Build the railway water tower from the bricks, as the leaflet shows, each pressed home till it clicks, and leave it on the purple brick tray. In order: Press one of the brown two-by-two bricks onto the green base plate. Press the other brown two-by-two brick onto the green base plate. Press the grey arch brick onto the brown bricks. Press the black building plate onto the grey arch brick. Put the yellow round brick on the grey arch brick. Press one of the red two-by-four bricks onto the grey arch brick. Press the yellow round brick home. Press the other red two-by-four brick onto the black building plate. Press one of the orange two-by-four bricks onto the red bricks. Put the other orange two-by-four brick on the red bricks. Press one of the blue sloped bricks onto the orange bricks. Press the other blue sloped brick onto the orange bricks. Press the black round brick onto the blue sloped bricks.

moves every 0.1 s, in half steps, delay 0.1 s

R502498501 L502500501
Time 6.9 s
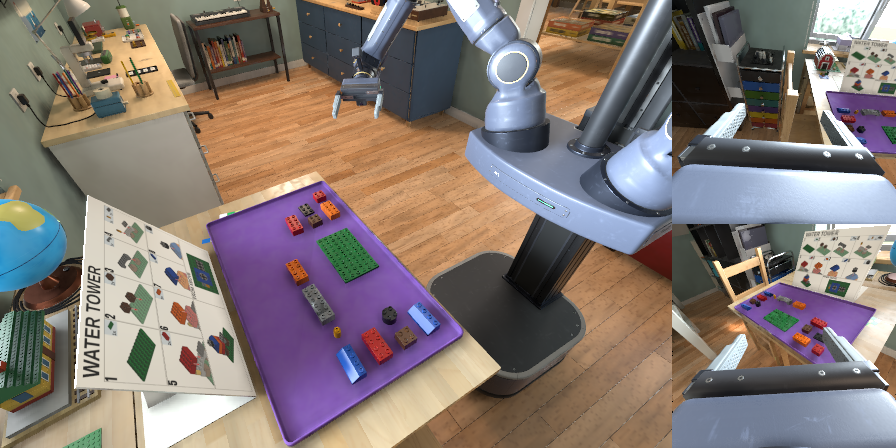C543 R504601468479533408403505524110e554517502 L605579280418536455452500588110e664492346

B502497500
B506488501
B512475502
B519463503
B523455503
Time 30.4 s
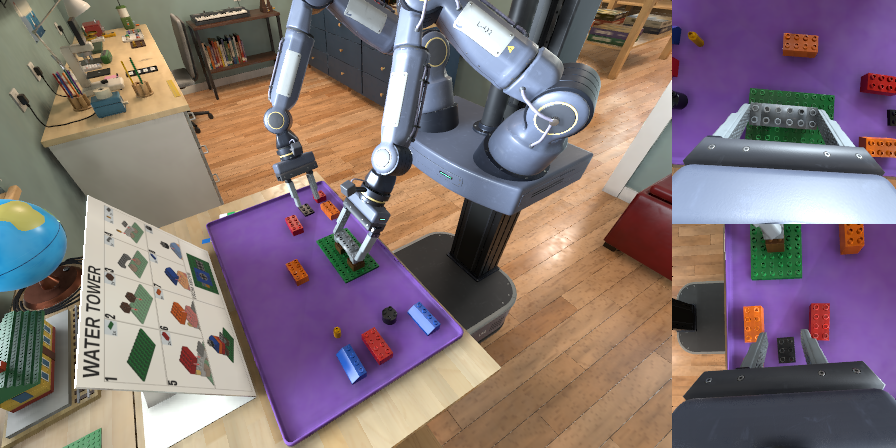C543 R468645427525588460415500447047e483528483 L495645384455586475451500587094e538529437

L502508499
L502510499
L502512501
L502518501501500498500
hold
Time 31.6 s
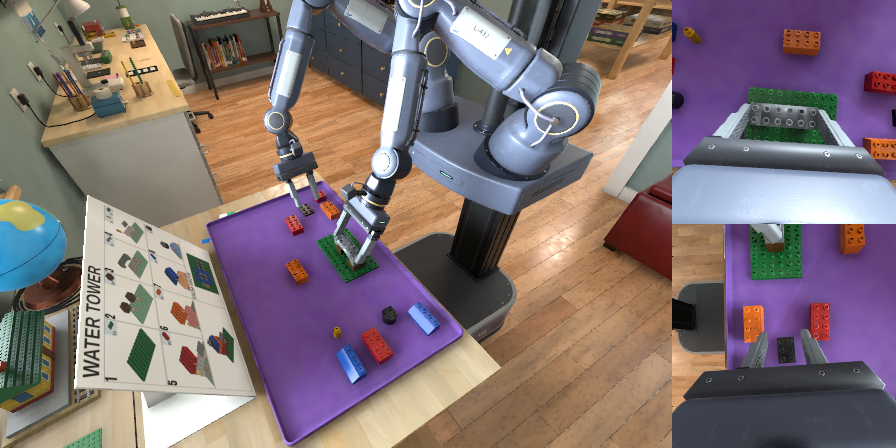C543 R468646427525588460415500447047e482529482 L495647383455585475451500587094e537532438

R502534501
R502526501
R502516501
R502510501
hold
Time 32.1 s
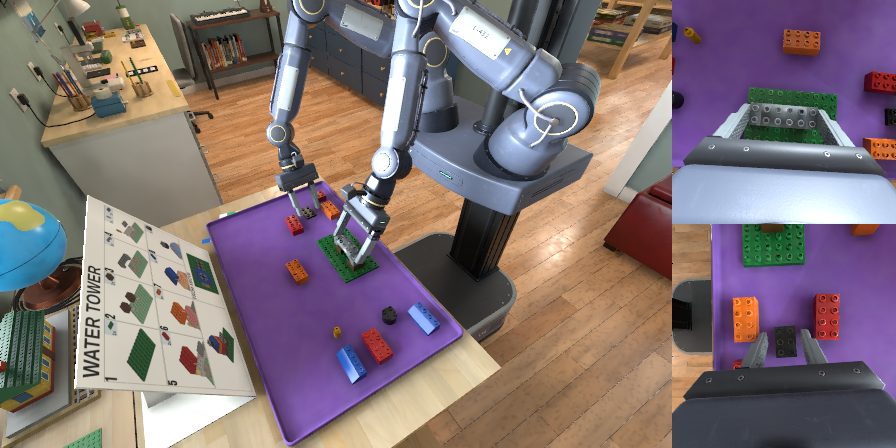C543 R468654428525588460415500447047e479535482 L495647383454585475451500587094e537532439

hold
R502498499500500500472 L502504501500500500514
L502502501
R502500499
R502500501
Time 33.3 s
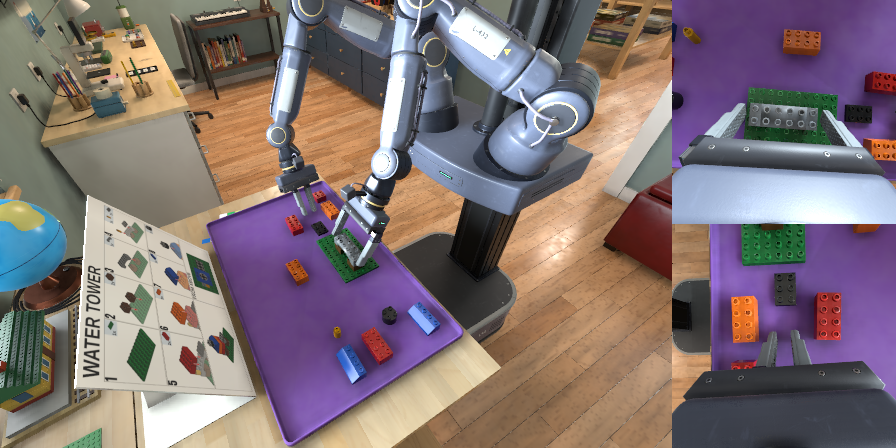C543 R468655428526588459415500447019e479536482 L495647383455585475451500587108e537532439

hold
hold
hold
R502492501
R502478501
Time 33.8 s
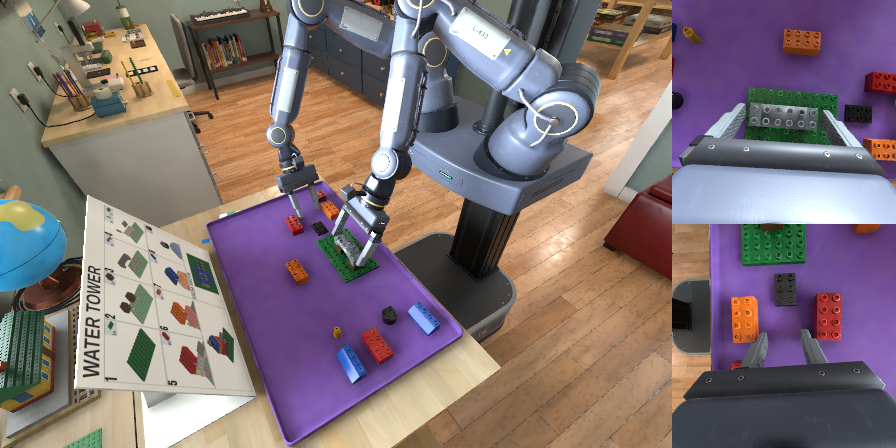C543 R468655427526588459415500447047e479536481 L495647383455585475451500587108e537532439

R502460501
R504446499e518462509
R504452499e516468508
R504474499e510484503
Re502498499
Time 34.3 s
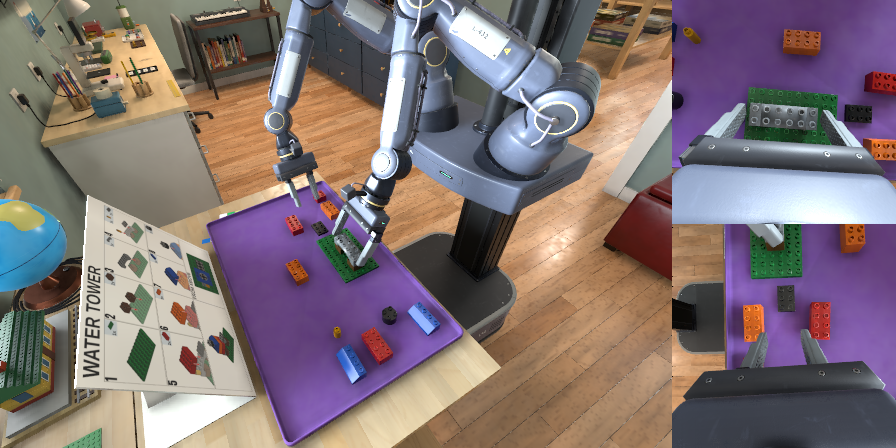C543 R468645428525588459415500447047e483528483 L495647383454585474451500587108e537532439

hold
hold
R511492482 L502474499
R520486462500502500500 L501450490500498500460
R531480438501504502500 L498446454500492500460
R538480427502506501500 L493462417500488500460
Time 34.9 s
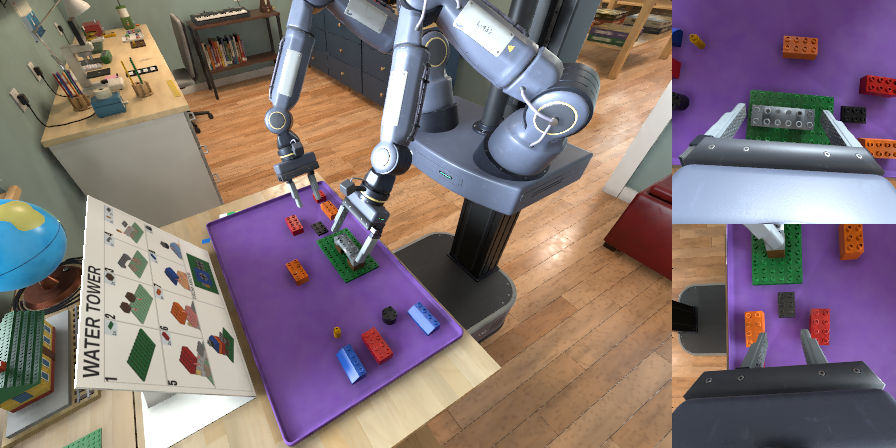C543 R470643424525588459415500447047e484527481 L494642383455585474451500587108e539526436

R538488425500506500500 L488484396500486500500
R536500433 L484500388500484500460
R524514455500504500500 L485510386500484500460
R512522476 L487516385500484500463
R503516495 L487520391500486500500
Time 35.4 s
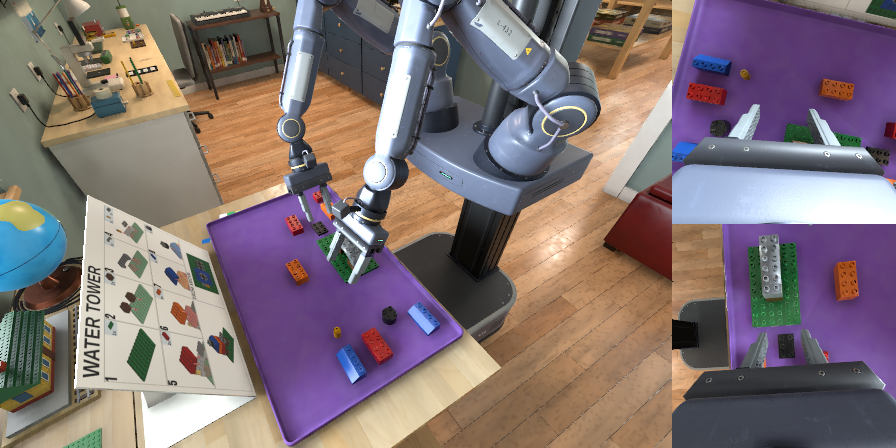C543 R479642407524588459413500451047e488526469 L491639357459586469440500580068e536521409

L487520399499486502500
L491518417499488502500
R502498501 L494516436500490500500
L497506466
L501500490
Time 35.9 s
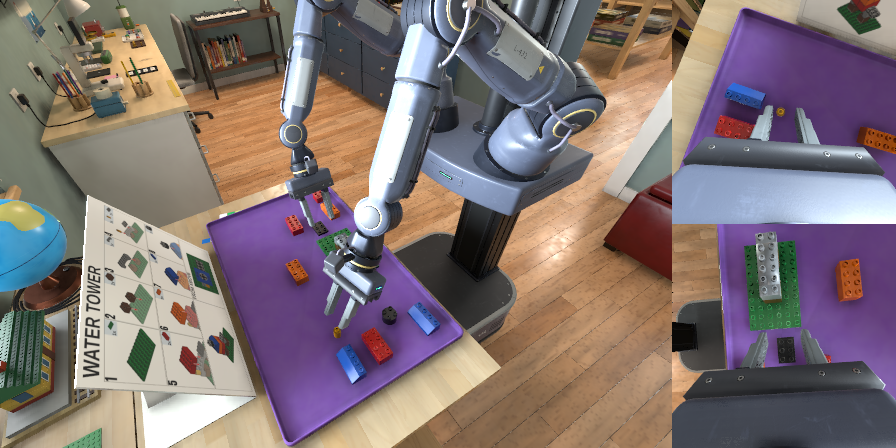C543 R479645406523588459413500451047e487527468 L488644332463586464431500573032e535527384

hold
hold
hold
hold
R501498502 L501500502
hold
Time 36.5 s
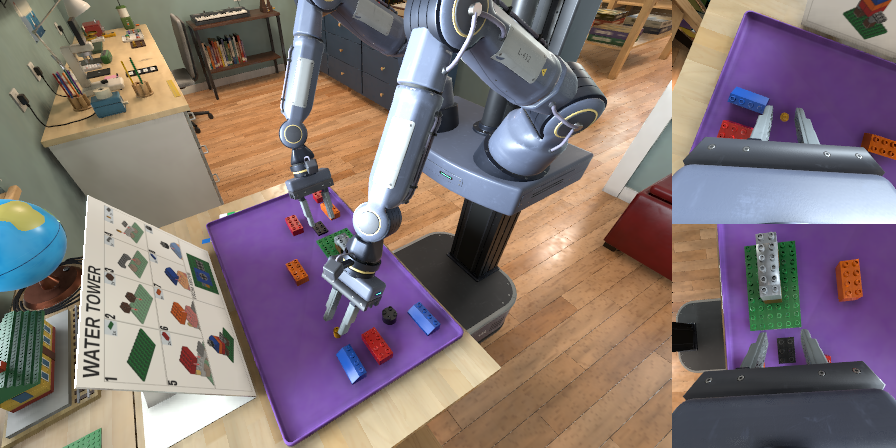C543 R479645406523588459413500451047e487527468 L488645331463586464431500572032e536527383

hold
L501498502
hold
hold
R501516504
R501534504
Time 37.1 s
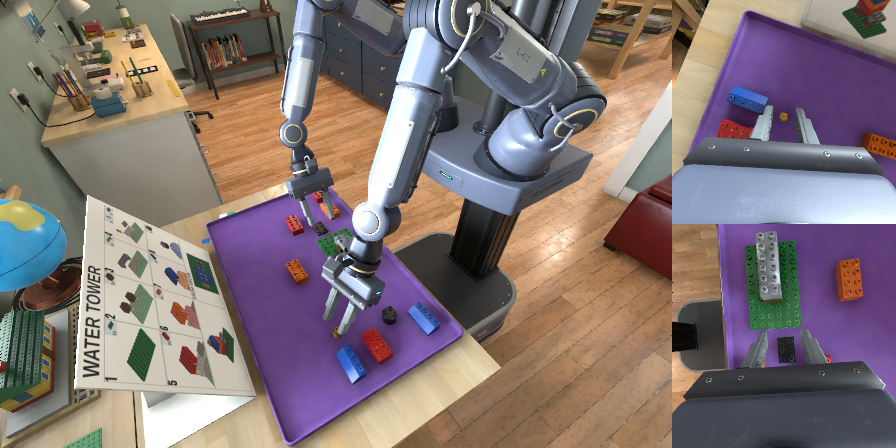C543 R479645406523588459413500451047e487527468 L488645331463586464431500572032e535527383

R501540504
R501536502
R502526501
R502518501
hold
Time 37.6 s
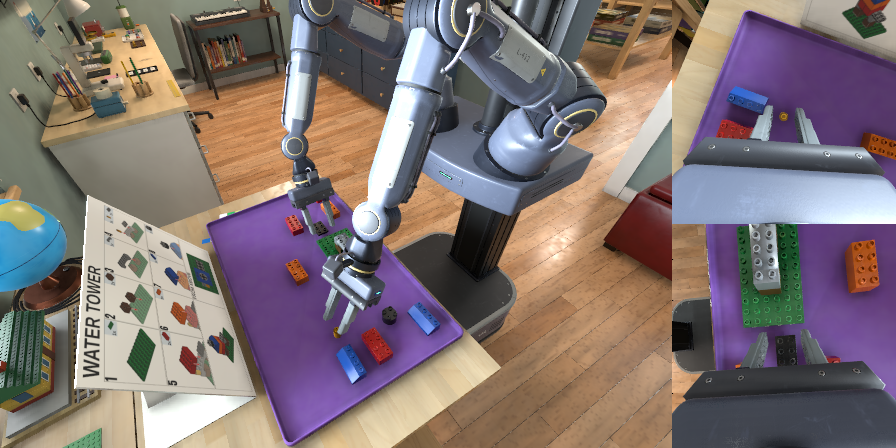C543 R479653407523588459413500451047e483534467 L488645331463586464431500572032e535527383

R500502500
R500500500
R502500501500500500472
hold
hold
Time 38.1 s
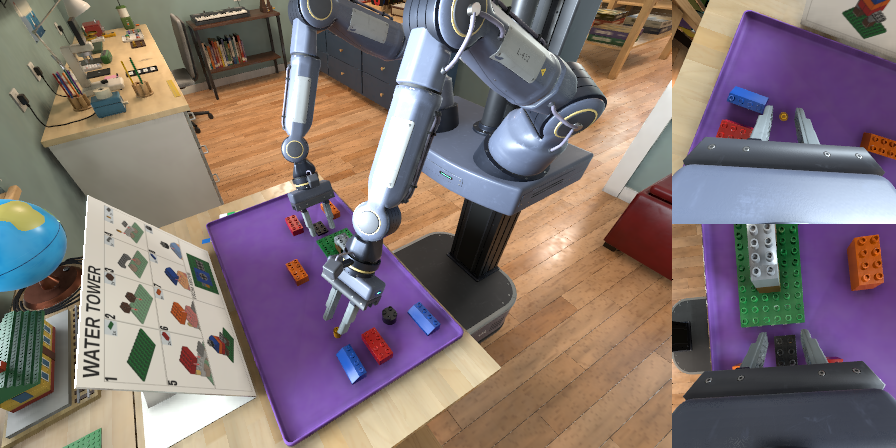C543 R479655407523588459413500451047e482536467 L488645331463586464431500572032e535527383

hold
hold
hold
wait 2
R505476495
R512450487
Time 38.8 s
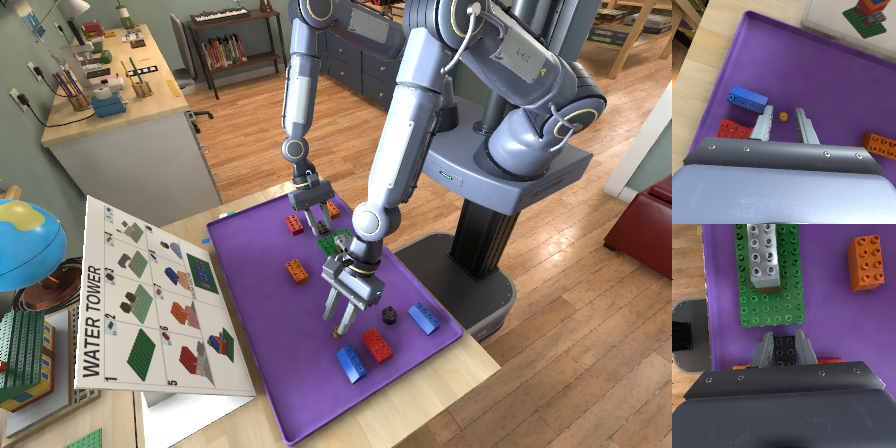C543 R479655407523588459413500451031e483536467 L488645331463586464431500572032e535527383

R529432468
R546428452
R556438438
R556458436
R538492456
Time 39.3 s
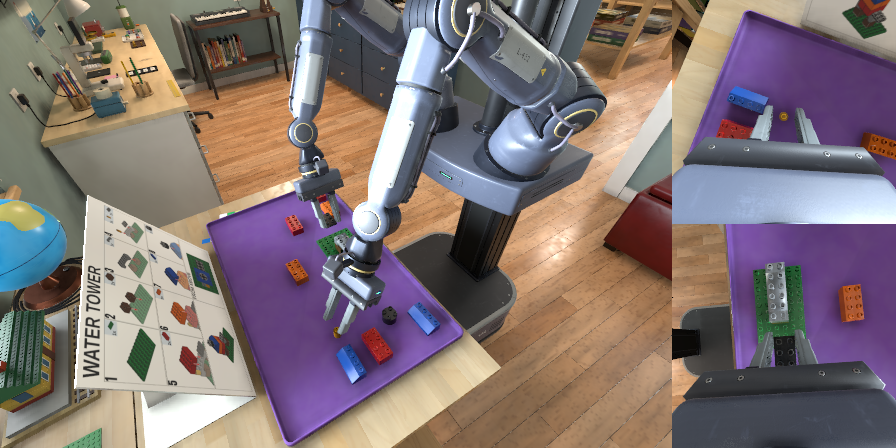C543 R487640398523588459413500451031e492523462 L488645331463586464431500572032e535527383

R518520480
R505522497
R502508501
hold
hold
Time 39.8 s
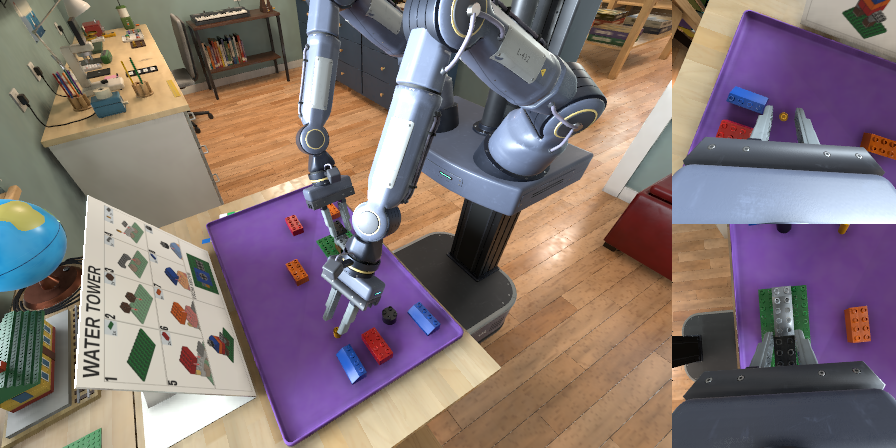C543 R492641391523588459413501451031e494525457 L488645331463586464431500572032e535527383

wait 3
R502502501
R500506500
R500506500
R500506500
R502508501
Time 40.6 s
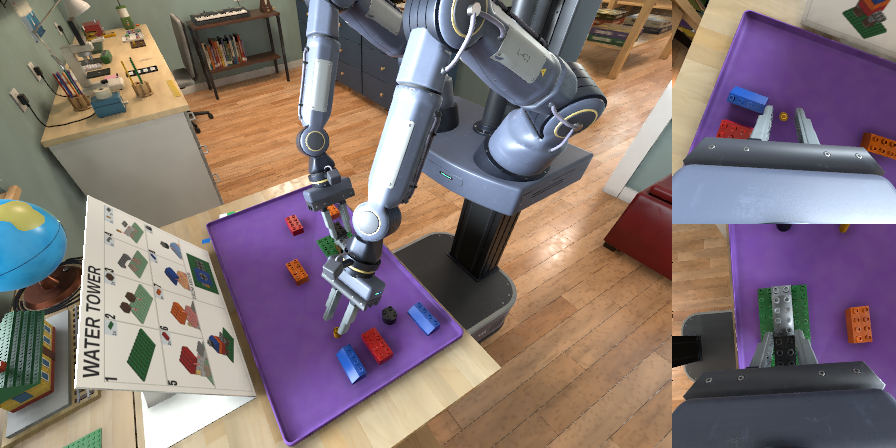C543 R492642391523588459413501451031e494525457 L488645331463586464431500572032e535527383

R502510501
R502512501499500502500
R502518501
hold
R501514502502500501500
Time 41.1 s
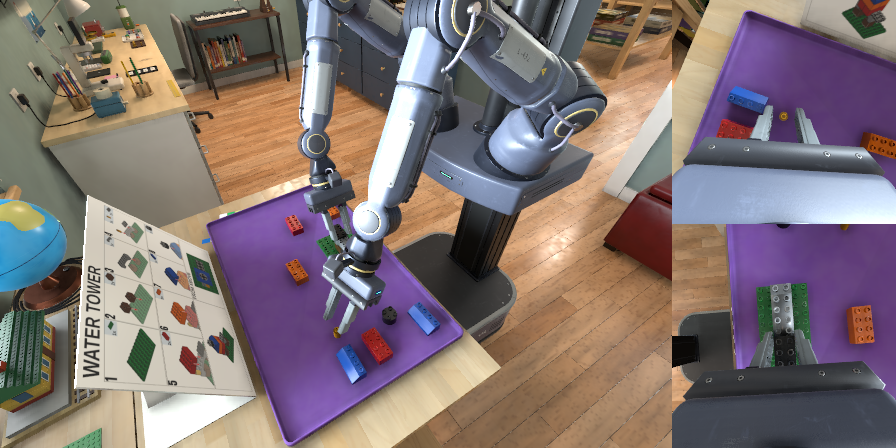C543 R492644391523588458413499451031e493527456 L488645331463586464431500572032e535527383

hold
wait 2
R502508501 L500514500
R502504501501500498500 L499530502
L501534502
R502502501 L501530502
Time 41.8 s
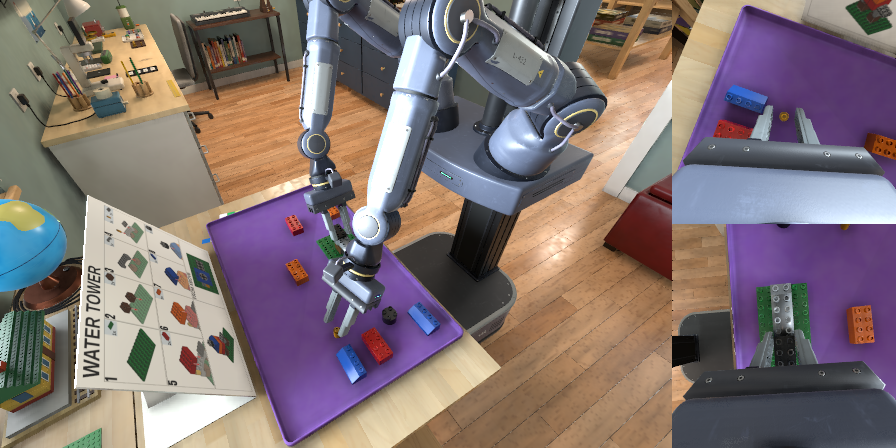C543 R492644391523588459413500451031e493527456 L488648331463586464431500572032e533530384

L502522501
L501512502
L502504501
hold
hold
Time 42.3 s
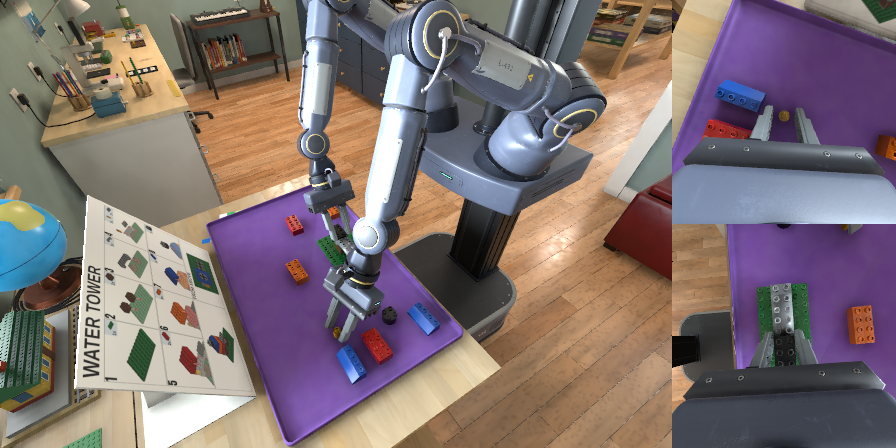C543 R492644391523588459413500451031e493527456 L488653331463586464431500572032e529536387

R502502501500500500514 L501498502500500500469
hold
L502500501
hold
L502500501
hold
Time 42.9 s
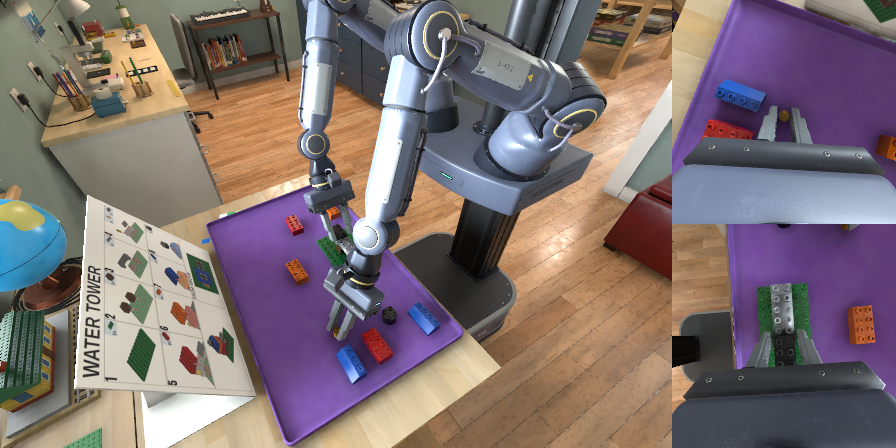C543 R492644391523588459413500451044e493527456 L488654331463586464431500572015e529536387

R499498502
hold
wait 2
R499476502500502500500 L503478511499504502500
R497456503500508500535 L508456525499510502500
R489458510499520502500 L517446552500518500500
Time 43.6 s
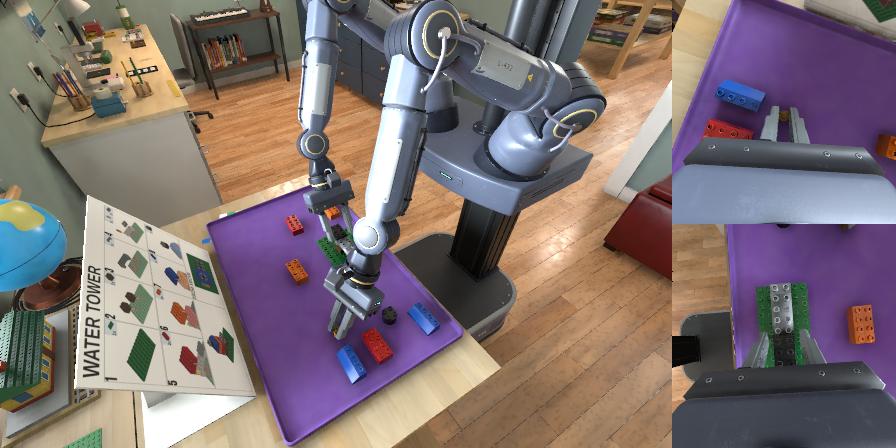C543 R492643391523588459413500451045e493526457 L488652332462586465432500573014e530535388

R480476513499532502500 L527448577501528498500
R473488518498538499500 L531454595500532500500
R470492519498540499500 L534460600500534500500
R470496519500538500500 L533468602500534500500
R468498519500540500500 L535474604500534500500
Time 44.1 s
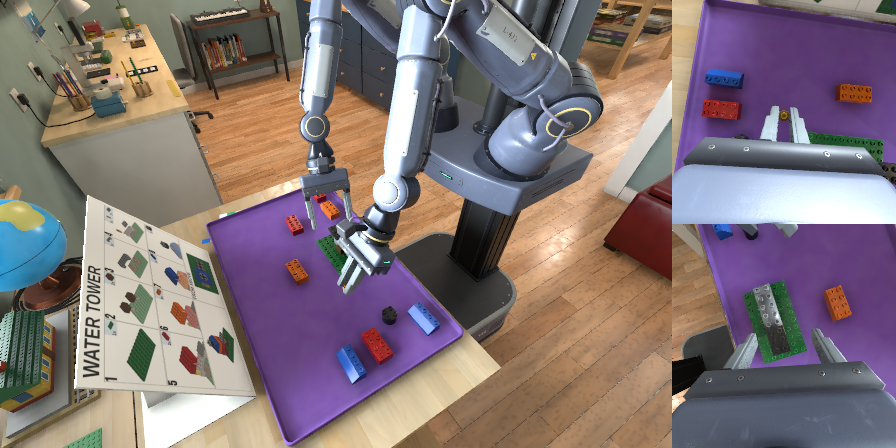C543 R486636395511588453403500477080e496519462 L494639352455585474451500587014e535522404

R468500519499540502500 L534484600500532500500
R470500521499540502500 L531496593500528500500
R470500519499540502500 L521516561501518498500
R470502521498540499500 L511528528500508500500
R468504519498538499500 L503522505
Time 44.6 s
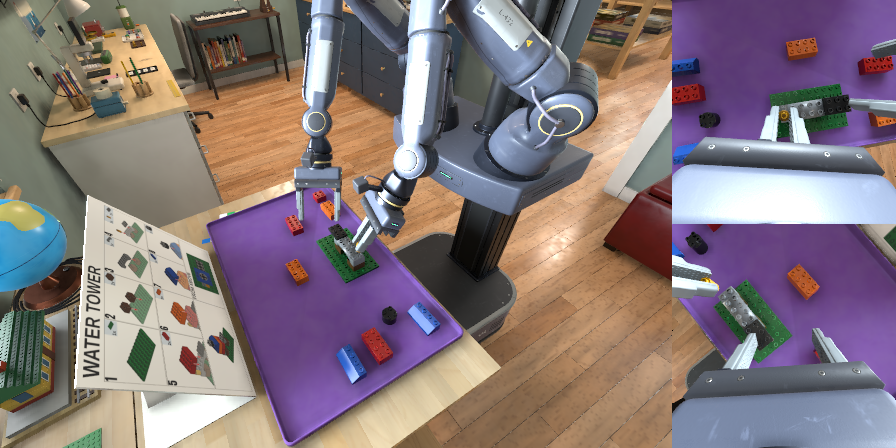C543 R477636400493588452401499514080e496517464 L502637376450585486475501597014e540519422

R470504521499538502500 L502508501
R472504521499538502500
R472506521500540500500
R469508523500540500500 L502498501
R472506521499540502500e501504488
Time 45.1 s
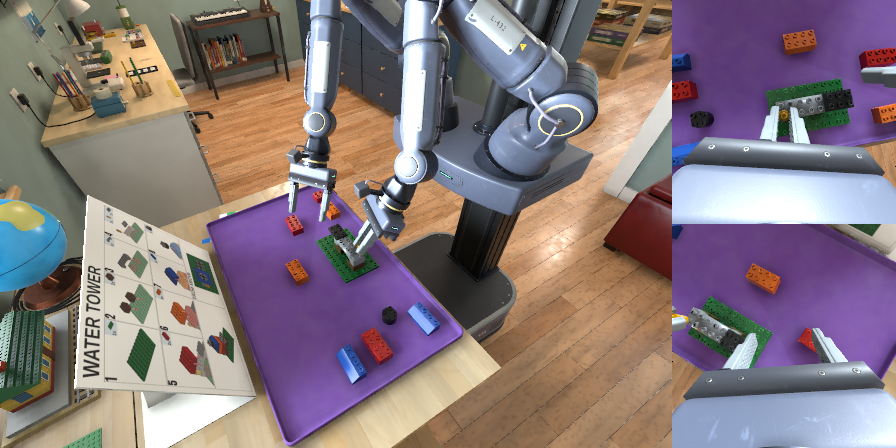C543 R469638405476587457412500548080e495518466 L502640376449585487476500597014e537522423

R472508521499540502500
R474508520499538502500
R474512522500538500500
R474514522500540500500
R476518519499540502500
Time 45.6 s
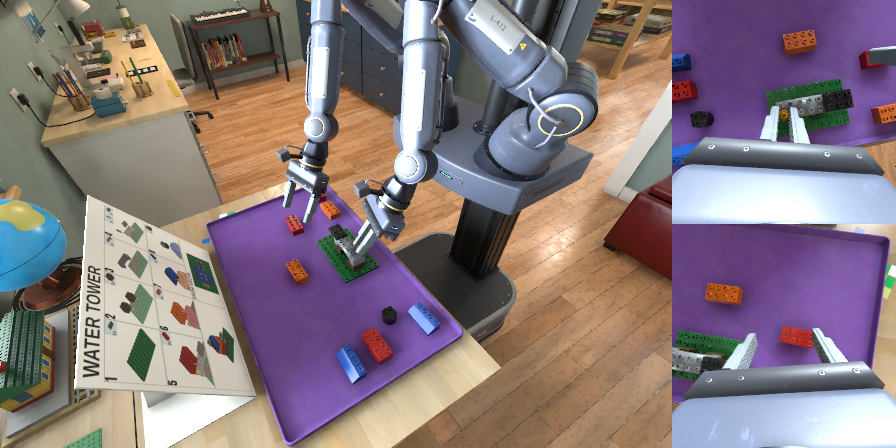C543 R461641411462587468435500576080e495520463 L502640376450585487476500597014e537522423

R483520516499536502500
R491512510500522500500
R499502504500508500500
R502498501
hold
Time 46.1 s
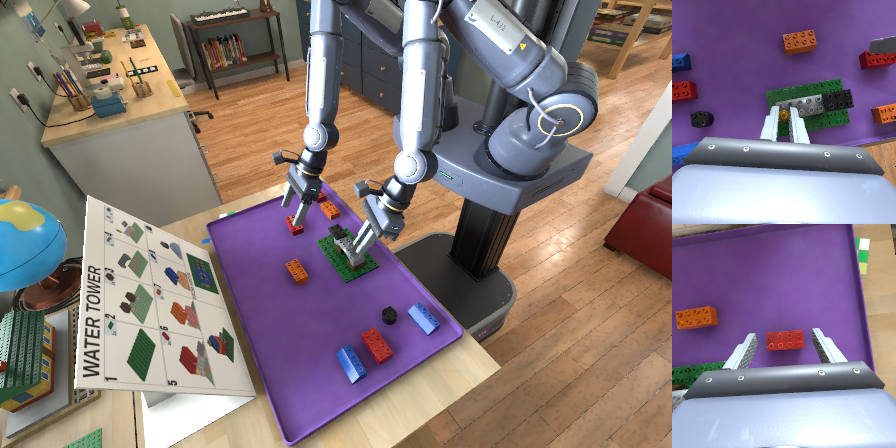C543 R457644414455587478455500590080e494523459 L502640376450585487476500597014e537522423

hold
hold
hold
L502498499
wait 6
L500502500501500498500
L498504499
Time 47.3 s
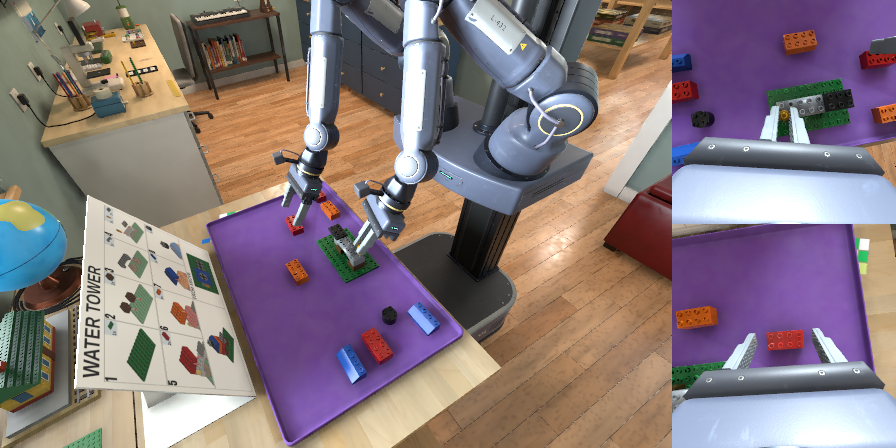C543 R457644414455587478455500589080e494523459 L502640376450585487476500597014e537522423

L500506500
L502506501
L502508501
L502510501
L502512501
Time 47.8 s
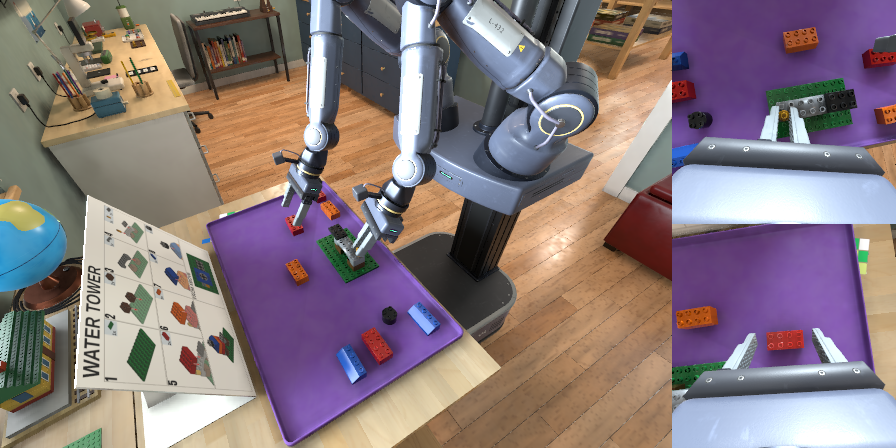C543 R457644414455587478455500589080e494523459 L501642376450586487476500597014e536523422

L502516501501502498500
hold
hold
hold
hold
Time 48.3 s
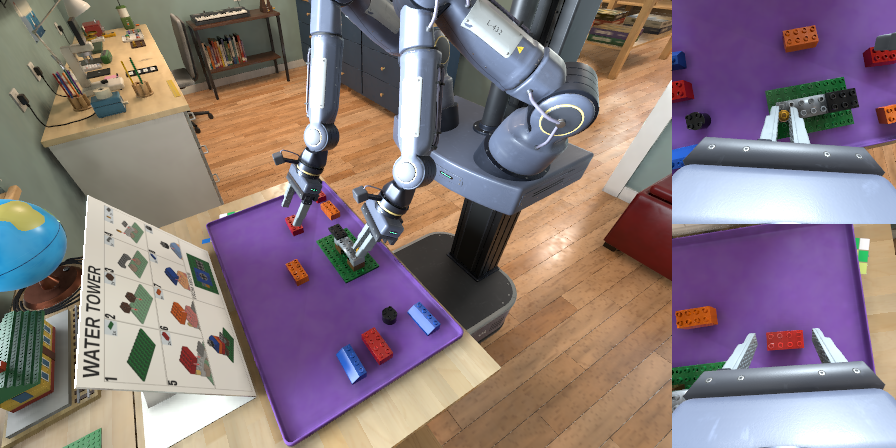C543 R457645414455587478455500589080e494523459 L501643376450586488476500597014e535525422

hold
R502514501 L502506501
R502530499 L502504501
R500536500 L502504501500500500500
R500530500
R502520501
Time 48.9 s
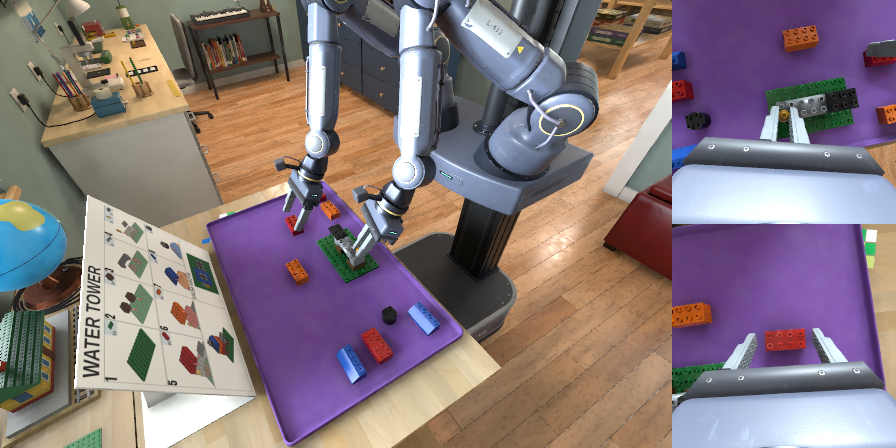C543 R457650414455587478455500589080e491528458 L501643376450586488476500597014e535525422

R502512499
R502506501
hold
hold
R502498501500500500472 L500504500501500498514
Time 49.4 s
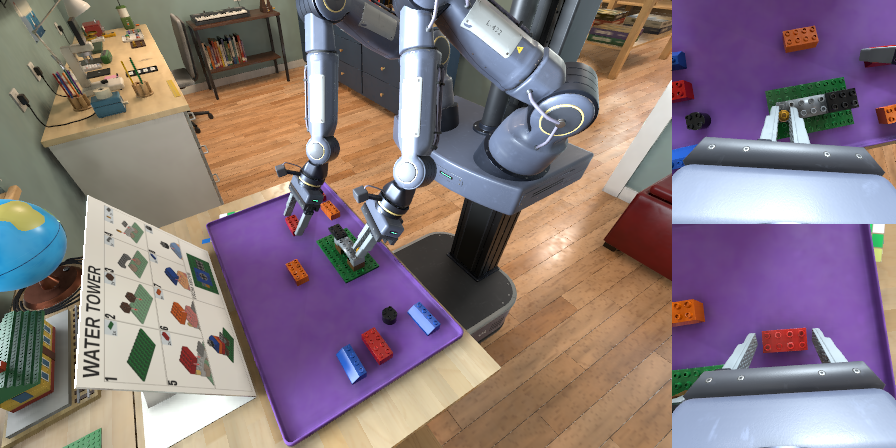C543 R457653414455587478455500589080e489531458 L501643376450585488476500597014e535525423

hold
L502502501
R502500501
hold
hold
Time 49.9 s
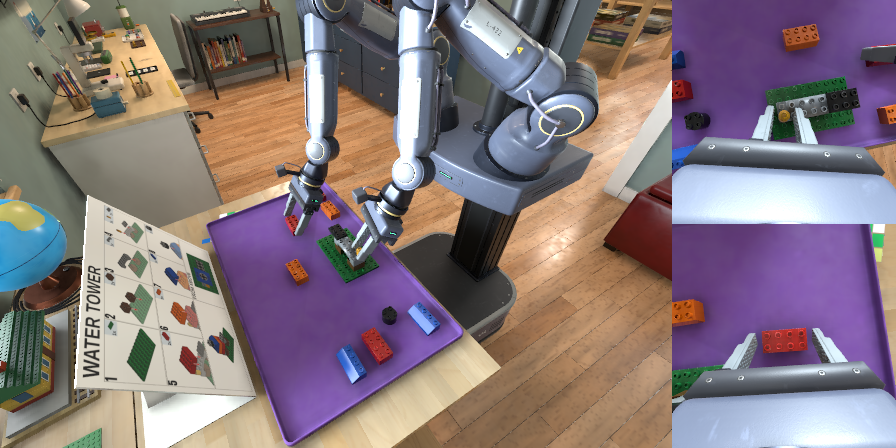C543 R457653414455587478455500589080e489531458 L501643376450586488476500597028e535525422

hold
hold
hold
hold
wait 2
R503480497500494500500 L501474498
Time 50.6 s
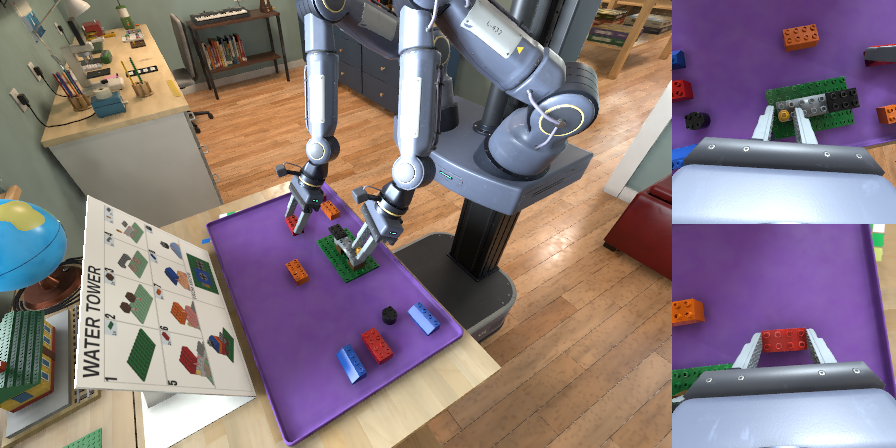C543 R457653414455587478455500589062e489531458 L501643376450586488476500597028e535525422

R505460495500486500500 L503450490500498500540
R513452489500474500500 L508450455500492500540
R521458483500466500500 L512468416500486500540
R525464476500462500500 L512492391500482500540
R528468474500462500500 L513510388500482500534
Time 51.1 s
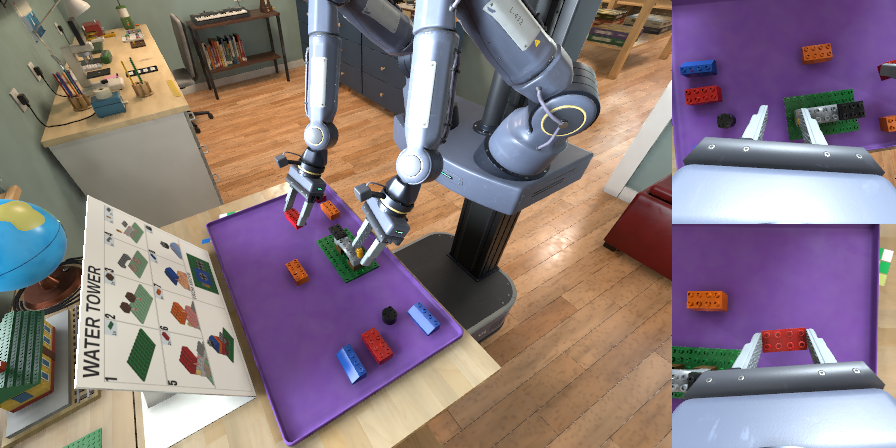C543 R460644411461587469438500578062e492524461 L502634364451586484470500595053e541515412

R532472473500462500500 L515522388500484500500e478528418
R536474472500460500500 L516526386500484500500e480536418
R537478470498462499500 L514530394500484500500e483538423
R537480470498462499500 L513530398500484500500e486540426
R536482472500462500500 L511526418500486500500e491534442
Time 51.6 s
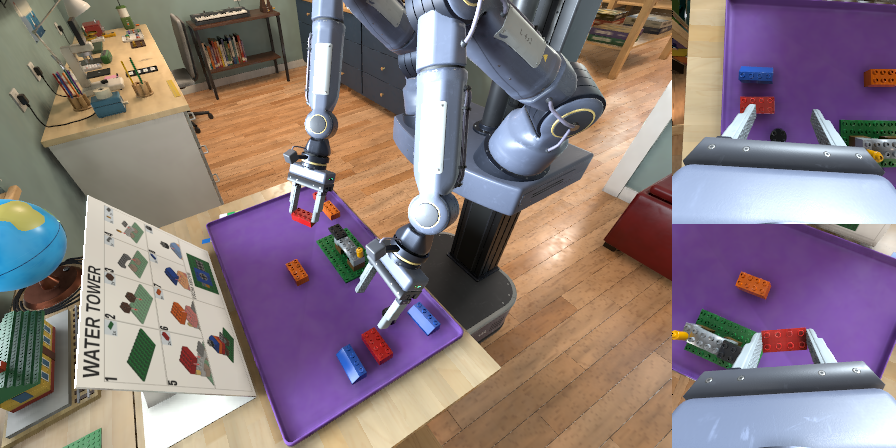C543 R468638403474587457415500552062e496518464 L506641335455586478455500590079e537522390

R537482470500460500500 L510520439500490500500e495528455
R539486471500462500500 L506508469500494500500
R539488471500462500500
R539490471500462500500
R539490471500462500500
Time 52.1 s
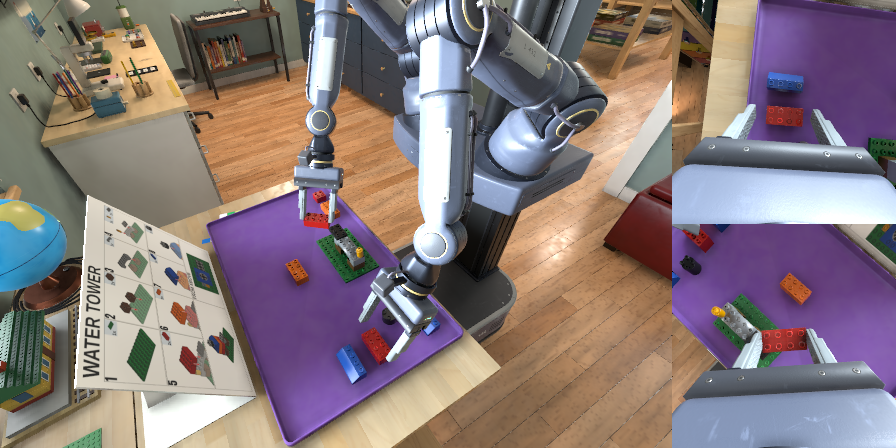C543 R478634395490587451402499519062e498516463 L507645323457587475450500586079e536528380

R541492471501462498500
R541492471501460498500
R541494471498460499500e494512490
R541498471498462499500e492516490
R540500473500462500500e494516484
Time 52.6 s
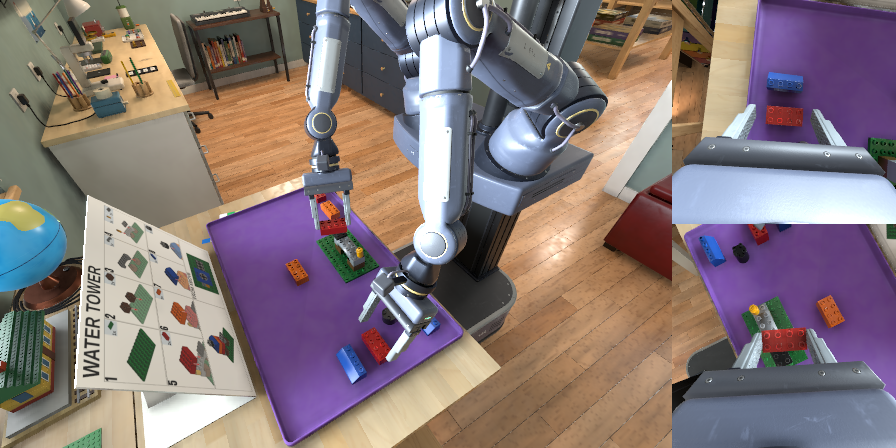C543 R488632387508587451401500483062e500517459 L507645323457587475450500586079e536528380

R538502473500462500500e497518479
R538510475500464500500
R535518476500466500500
R523528485498478499500
R509534496
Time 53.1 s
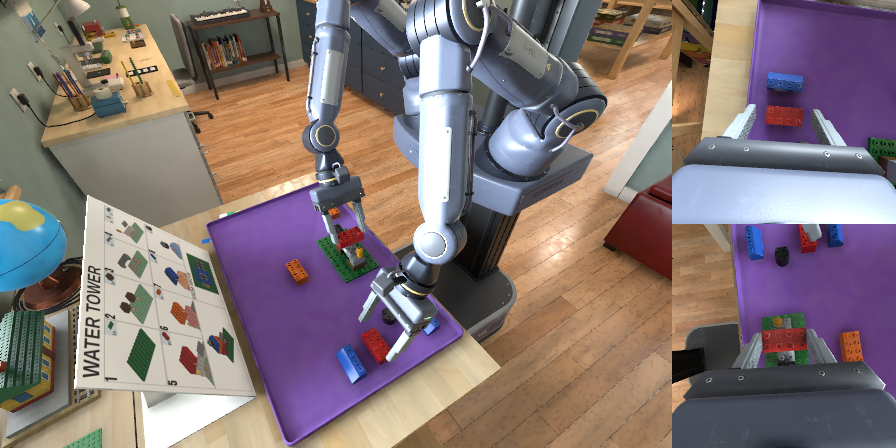C543 R498635380524587456412500452062e499522453 L507645323457587475450500586079e536528380

R501524502
hold
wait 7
L499498502
hold
hold
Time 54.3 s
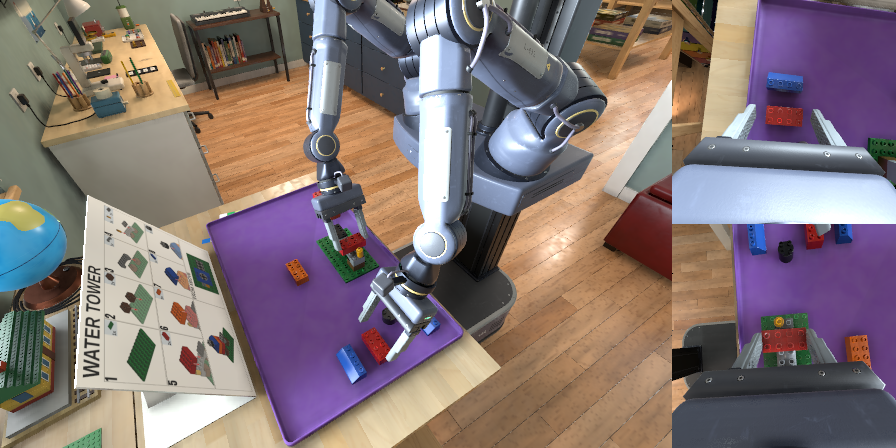C543 R498640380524586456413500451062e496526452 L507645324457587475450500586079e536528380

L501498502
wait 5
R503498497502500501500
R503500495
R503502495501500502500
R502506499
R502508501
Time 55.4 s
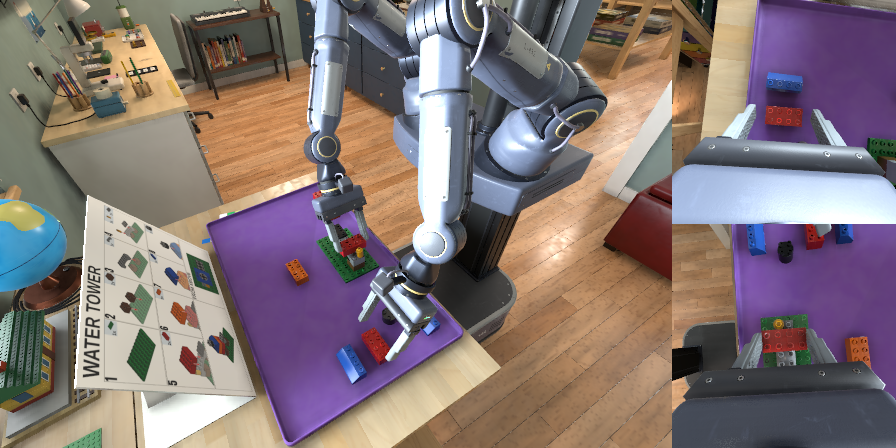C543 R498640379524587457413500451062e497526450 L507645324457587475450500586079e536528380

R502510501
R502514501
R502518501502500501500
R502516501
R501514502
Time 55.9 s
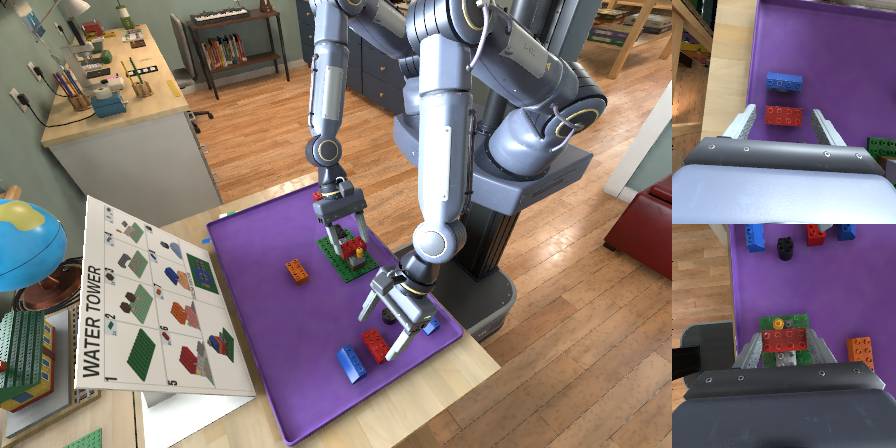C543 R499642379524587457413500451062e497528449 L507644324457587475450500586079e536528380

hold
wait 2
R501508502502500501500
R501504502500500500514
R501502502
hold
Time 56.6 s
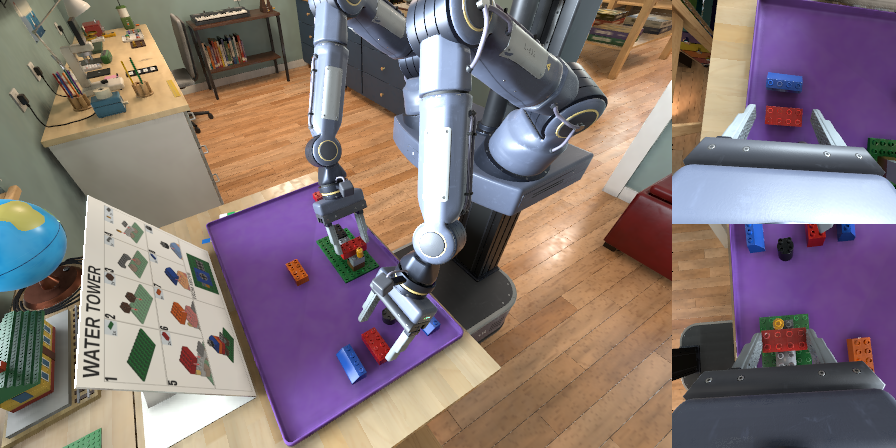C543 R499642379524587456413499451062e497528450 L507645324457587475450500586079e536528380

hold
hold
R500500500
R502498501502500501500
R508500494514500508500
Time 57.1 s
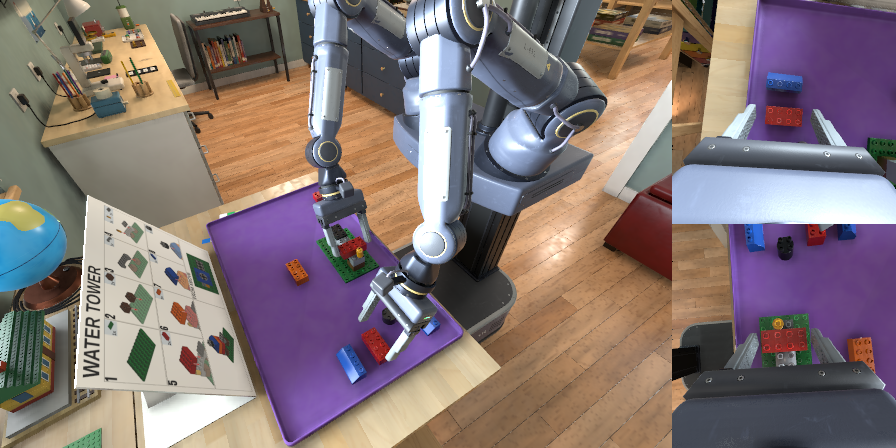C543 R499643379524587457413500451076e497528450 L507645324457587475450500586079e536528380

R513500483527500515500
R517500475533500517500
R514500479534500519500
R512500487536500520500
R508500492532500519460
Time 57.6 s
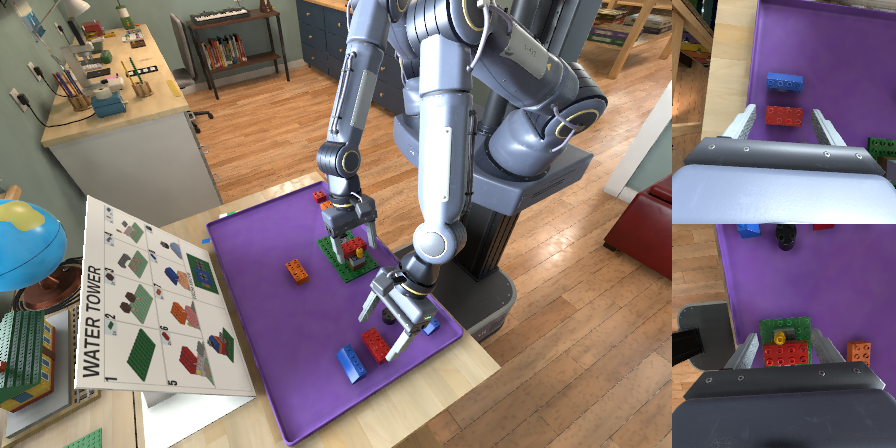C543 R502643375512597480413500451076e517526433 L507645324457587475450500586079e536528380

R511500499521500514460
R511500505507500506460
hold
R503498505500500500467
hold
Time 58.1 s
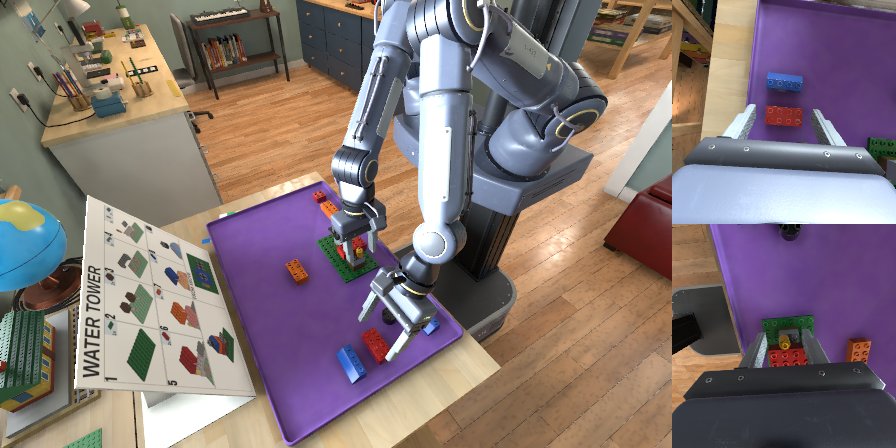C543 R504643374504600493413500451043e530528425 L507645324457587475450500586079e536528380

hold
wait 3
R501500504
R500502506498500499468
R500500506
hold
